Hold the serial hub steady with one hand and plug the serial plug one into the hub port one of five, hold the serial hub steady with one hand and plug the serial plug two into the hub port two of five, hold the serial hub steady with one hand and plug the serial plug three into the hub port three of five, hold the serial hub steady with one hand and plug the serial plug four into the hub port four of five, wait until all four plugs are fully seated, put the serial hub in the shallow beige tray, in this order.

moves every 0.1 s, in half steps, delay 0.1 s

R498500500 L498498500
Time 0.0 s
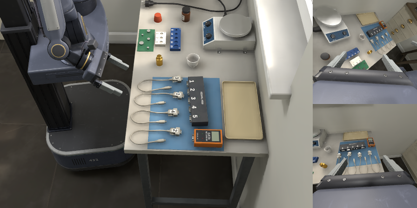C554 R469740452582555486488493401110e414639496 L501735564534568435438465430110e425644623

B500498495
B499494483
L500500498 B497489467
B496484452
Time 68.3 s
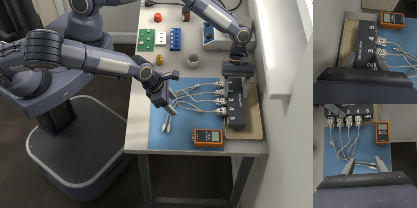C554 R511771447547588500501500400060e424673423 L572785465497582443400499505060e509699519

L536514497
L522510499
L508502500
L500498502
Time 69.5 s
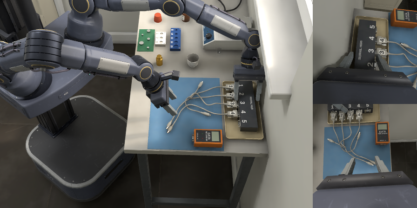C554 R511771447547588500501500400060e425673423 L580788464497581442400500505070e512710518

L485472514482500500515
L465470519482500500500
L439468521488500501500
L417468522
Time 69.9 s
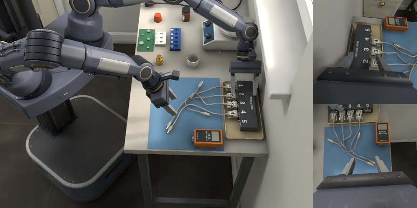C554 R511771447547588500501500400060e424673423 L573782468497574433400500505083e510697527

L409460522
L414450519
L422442519
L428436517
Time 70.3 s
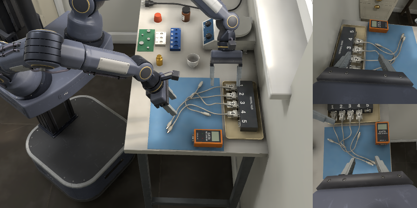C554 R511771447547588500501500400060e424673423 L555772473497574432400501504085e501677534

L442444514
L457458510
L475476506
hold
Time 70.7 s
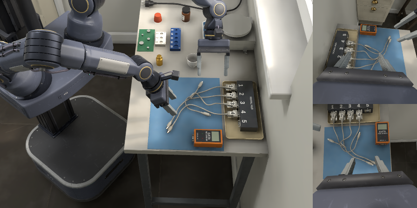C554 R511771447547588500501500400060e425673423 L546763475497574432400500505085e494667538

L496496501
hold
hold
hold
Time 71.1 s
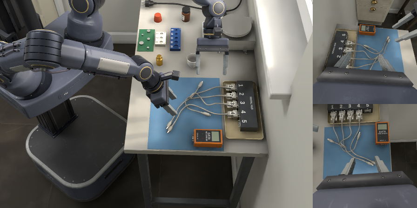C554 R511771447547588500501500400060e425673423 L545762475497574433400500505085e494666538

hold
hold
hold
hold
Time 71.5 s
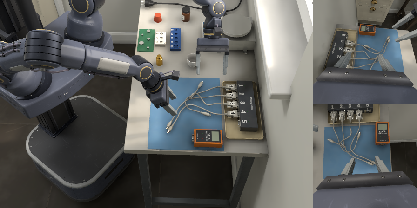C554 R511771447547588500501500400060e425673423 L545762475497574433400500505085e494666538

hold
hold
hold
hold
